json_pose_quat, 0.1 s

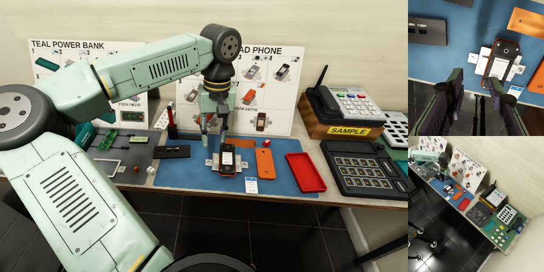R 634 4 917, -14 1 -99, 21 -98 -4, 36. Base. Head 4 45. Camera 237 5 1319, 70 5 -71, 6 -100 0
{"arm": {"position": [0.634, 0.004, 0.917], "rotation": [0.014, -0.992, -0.107, 0.067], "gripper": 0.036}, "base": [0.000, 0.000, 0.000], "head": [0.065, 0.789]}

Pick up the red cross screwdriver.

{"arm": {"position": [0.663, 0.046, 0.941], "rotation": [0.008, -0.989, -0.147, 0.033]}, "head": [0.062, 0.789]}
